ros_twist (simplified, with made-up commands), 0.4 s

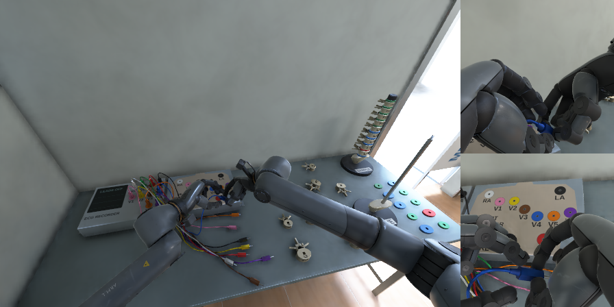R 554 31 146, -35 61 -71, 92 7 -39, 0, tips 17 34 107, 25 57 109, 6 45 63, -14 43 57. L 544 53 179, 32 -69 -66, -92 -4 -40, 22, tips 17 -27 123, 25 -66 124, 6 -66 124, -13 -41 66. Base. Camera 137 3 667, 80 2 -61, 3 -100 0

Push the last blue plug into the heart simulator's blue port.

right_twist: {linear: {x: 0.000, y: 0.000, z: 0.000}, angular: {x: 0.00, y: 0.00, z: 0.00}}
right_gripper: {position: 0.001}
right_thumb: {thumb_x: 0.000, thumb_y: 0.000, thumb_z: 0.000}
right_index: {index_x: 0.000, index_y: 0.000, index_z: 0.000}
right_middle: {middle_x: 0.000, middle_y: 0.000, middle_z: 0.000}
right_ring: {ring_x: 0.000, ring_y: 0.000, ring_z: 0.000}
left_twist: {linear: {x: 0.005, y: -0.018, z: -0.018}, angular: {x: 0.00, y: 0.00, z: 0.00}}
left_gripper: {position: 0.010}
left_thumb: {thumb_x: 0.000, thumb_y: -0.014, thumb_z: 0.000}
left_index: {index_x: -0.001, index_y: 0.016, index_z: 0.000}
left_middle: {middle_x: 0.000, middle_y: 0.015, middle_z: 0.000}
left_ring: {ring_x: 0.000, ring_y: 0.000, ring_z: 0.000}
cmd_vel: {linear: {x: 0.000, y: 0.000}, angular: {z: 0.000}}
